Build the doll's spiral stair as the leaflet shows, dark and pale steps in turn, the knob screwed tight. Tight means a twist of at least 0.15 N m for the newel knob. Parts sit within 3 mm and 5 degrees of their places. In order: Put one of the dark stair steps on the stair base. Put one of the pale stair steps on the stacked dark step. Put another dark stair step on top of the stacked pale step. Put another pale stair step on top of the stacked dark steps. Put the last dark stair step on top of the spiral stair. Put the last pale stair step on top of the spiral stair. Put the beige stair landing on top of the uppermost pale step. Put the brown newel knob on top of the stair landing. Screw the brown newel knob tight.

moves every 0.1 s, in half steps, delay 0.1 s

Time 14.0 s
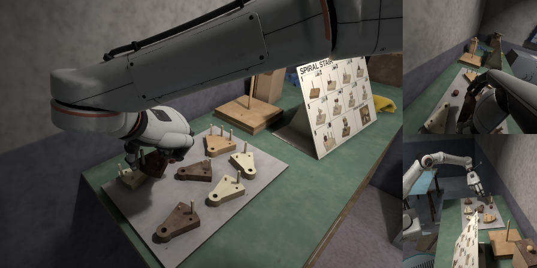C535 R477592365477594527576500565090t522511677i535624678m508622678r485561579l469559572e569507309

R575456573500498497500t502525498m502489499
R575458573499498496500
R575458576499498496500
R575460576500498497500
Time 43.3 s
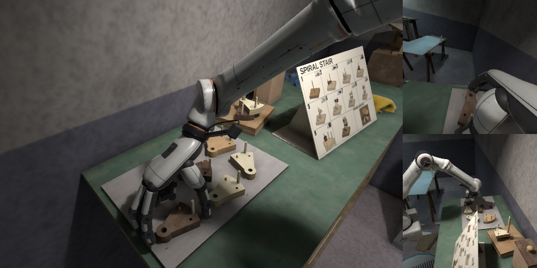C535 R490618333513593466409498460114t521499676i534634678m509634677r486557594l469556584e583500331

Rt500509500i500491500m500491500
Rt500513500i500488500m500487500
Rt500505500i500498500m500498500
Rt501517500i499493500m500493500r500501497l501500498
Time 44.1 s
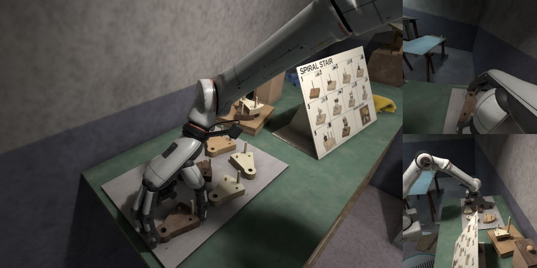C535 R490618333513593466409498460090t522513677i534623678m508625678r486557590l470557581e583500331

Rt501533496i498482499m501481497r500500496l500501497
R502492499t501529497i498485500m502485499r500501496l500501497
R502466499t500524498i497487500m502488499r499501496l500501497
R502436499t500521498i497489500m502489499r499501496l500501497
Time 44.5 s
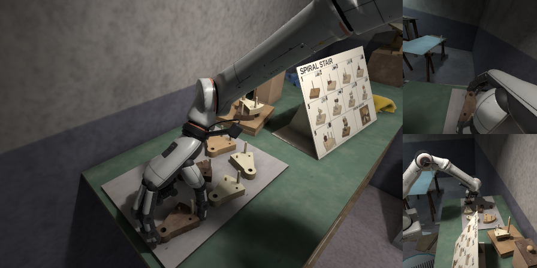C535 R490617332513593467409498460090t521512677i536623678m508623678r486558585l470558576e583499331

R501408502t501519499m501490499r499501497l500501497
R501404502t501518499i497489500r500502497
R501436502i497490500
R502474499r500502499l500500499
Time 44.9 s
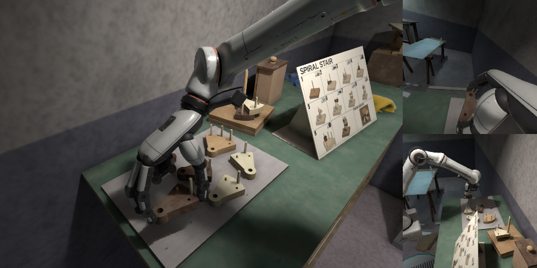C535 R490599333512594467408497460090t521512677i535623678m507623678r486559580l469559573e589493328

R502498499499500498500t501519499m502490499r499502499
hold
hold
hold
R525480539500512500500
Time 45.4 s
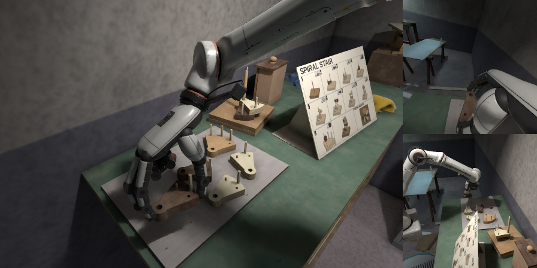C535 R490598332513593466408498460090t521512677i535623678m508623678r485561579l469559572e590492327

R548462578500524500500
R557454596500528500500
R556458594500526500500
R553460594502524499500
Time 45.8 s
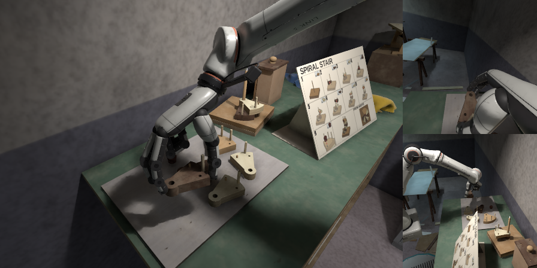C535 R496593343508593465404498471090t521512677i535623678m508623678r485561579l469559572e598488329

R556460594502524499500
R555460592502524499500
R555460592502522499500
R555460592502522499500
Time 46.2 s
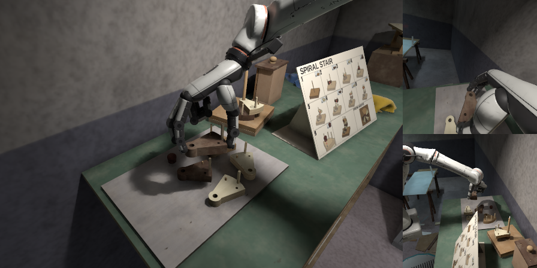C535 R508584366500593464400497492090t521512677i535623678m508623678r485561579l469559572e608484330

R555462592503522497500
R555462592503522497500
R555462592502522499500
R555462592503522500500
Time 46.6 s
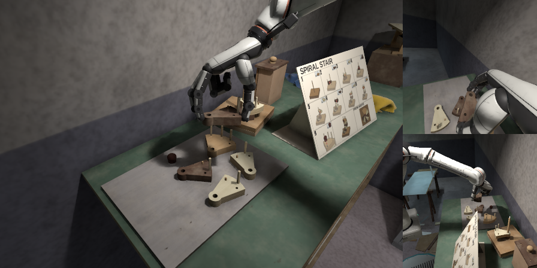C535 R519576386495594465400498509090t521512677i535623678m508623678r485561579l469559572e614482333

R555462592504522499500
R555464592503522497500t502519499i497489500
R555466592502522499500
R555468592502522499500
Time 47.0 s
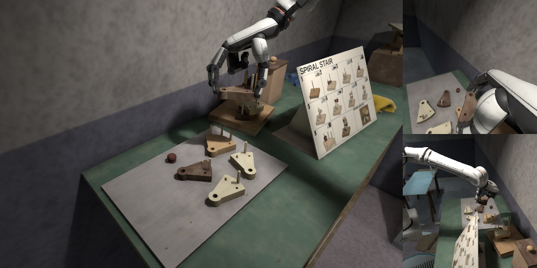C535 R531568407489594468403498525090t521512677i535623678m508623678r485561579l469559572e619483336

R554468591503522497500
R554470591503524497500
R554472591504524499500
R556476594504524499500
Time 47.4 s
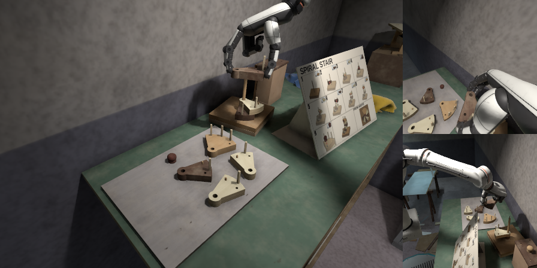C535 R541562425485594470408498539090t522512677i535623678m508623678r485561579l469559572e622485342

R555478595504524499500
R553488594503524497500
R552500589503524497500
R541522570504522499500
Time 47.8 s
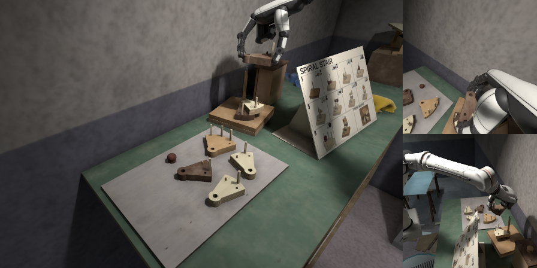C535 R554557448481595475418499557090t522512677i535623678m508623678r485561579l469559572e624490350

R528536545504516499500
R512528521504510499500
R504510505
R500498497t500519499i496489500m503490499
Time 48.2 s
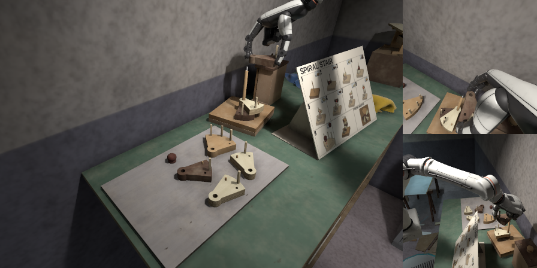C535 R560563460478595478426498567090t522512677i535623678m508623678r485561579l469559572e626493356

hold
hold
hold
hold
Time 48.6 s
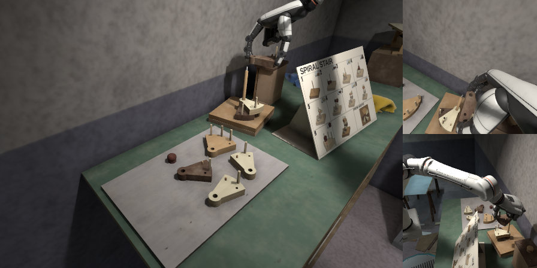C535 R560563461478595479426498567091t522511677i535623678m508623678r485561579l469559572e626493355

Rt500520499
hold
R499498493
hold
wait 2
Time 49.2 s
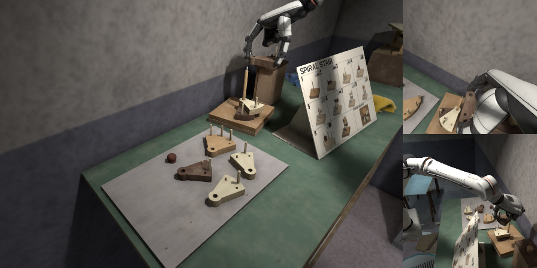C535 R560564460478595479426498567091t521511677i535623678m508623678r485561579l469559572e626493355

R487498488500498500500
R475500479
R472502479502498499500
R480504483502498499500
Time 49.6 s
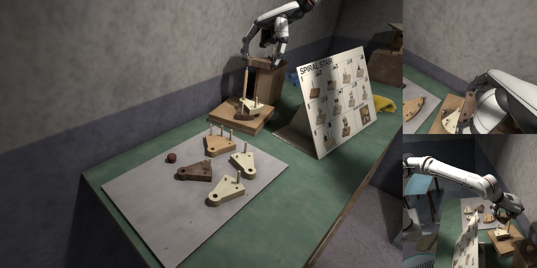C535 R557564458478595479425498567091t521511677i535623678m508623678r485561579l469559572e625492354

R491512489
R498520494
R502524499
R502522499
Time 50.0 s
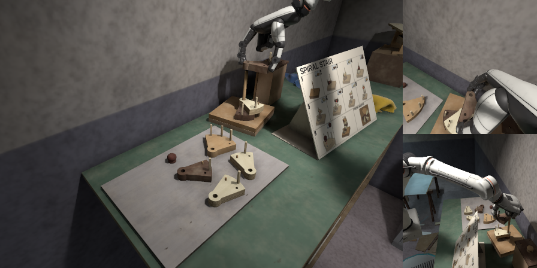C535 R554568456479596479425498566091t521511677i535623678m508623678r485561579l469559572e624492353

R503512497
R502504496
hold
hold
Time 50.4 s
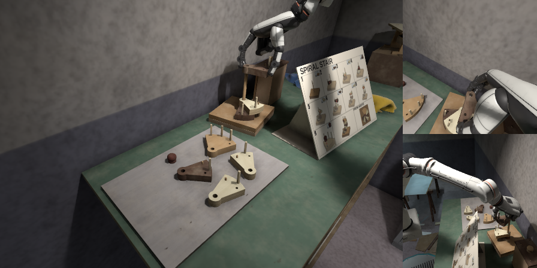C535 R554571457479596479425498566091t521512677i535624678m508623678r485561579l469559572e624492354

hold
R502528496t501521499i496488500m502489499
R502562496
R500578494
R500576494
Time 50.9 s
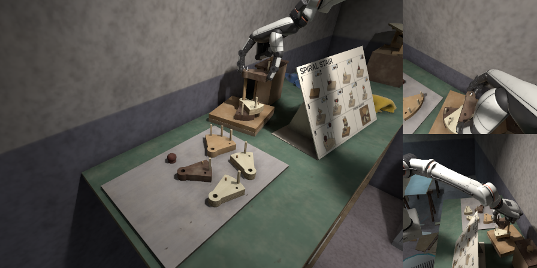C535 R554577457479596479425498566091t521512677i534624678m508624678r485561579l469559572e623493355

R500574494i496487500
R500572494
R502552496t502521499
R502528496t502522498
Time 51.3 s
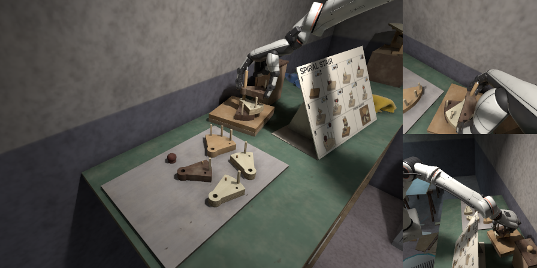C535 R554591457479596479425498566091t521512677i534624678m508623678r485561579l469559572e622497359

R502516496
R500512494
R500508494
R500504494
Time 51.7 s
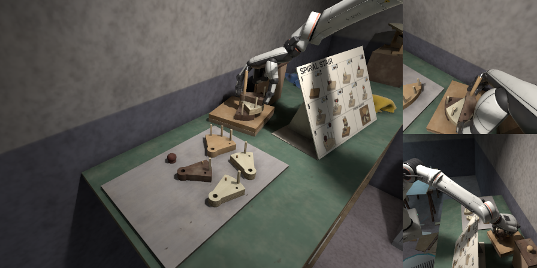C535 R554598457479596479425498566090t521512677i534624678m508624678r485561579l469559572e622498360

Rt501521499
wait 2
Rt500510500i498494500m502495500
Rt500501500i500500501m500499500
Rt500499500i500501500m500501500
Rt500499500i500501500m500502500
Rt500498500i500501500m501502500
Rt500497500i500502500m501502500
Rt500492500i499507500m501507500r500498505l501498504
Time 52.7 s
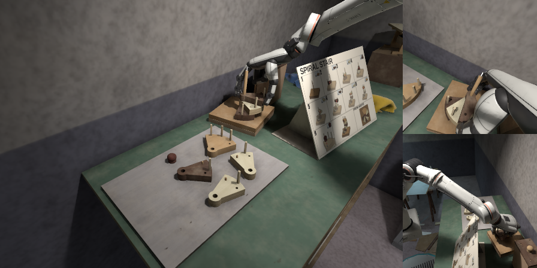C535 R554599457479595479425498566096t521509677i535626678m507626678r485561579l469559572e622498360

Ri499508499m501507500
R500498497t500496500i499507499m501504500r501496506l501497508
Rm500499500r500498507l500499505
R500486497r500499506l500500504
